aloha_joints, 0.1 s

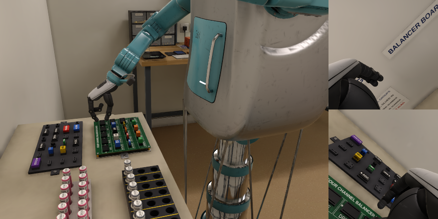R joints 34 61 -71 120 13 -59 76, 390 -253 71, 0 4 -100, 100 -3 0, 9, tips 15 30 124, 16 64 125, 6 43 74. L joints 99 -3 -56 73 48 -109 59, 516 -36 506, 0 0 -100, -100 0 0, 96, tips 15 12 123, 21 -106 124, 4 -106 125. Torso joints 445. Base. Camera 397 654 476, -23 -89 -39, -97 25 0
[1.731, -0.061, -0.978, 1.266, 0.832, -1.909, 1.030, 1.00, 0.015, 0.012, 0.123, 0.021, -0.106, 0.124, 0.004, -0.106, 0.125, 0.588, 1.059, -1.231, 2.089, 0.233, -1.032, 1.334, 0.09, 0.015, 0.030, 0.124, 0.016, 0.064, 0.125, 0.006, 0.043, 0.074, 0.445, 0.000, 0.000, 0.000]

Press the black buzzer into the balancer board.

[1.731, -0.061, -0.978, 1.267, 0.832, -1.909, 1.030, 1.00, 0.015, 0.012, 0.123, 0.021, -0.106, 0.124, 0.004, -0.106, 0.125, 0.683, 0.930, -1.213, 1.940, 0.332, -1.048, 1.226, 0.09, 0.015, 0.030, 0.124, 0.015, 0.063, 0.125, 0.006, 0.043, 0.074, 0.445, 0.000, 0.000, 0.000]
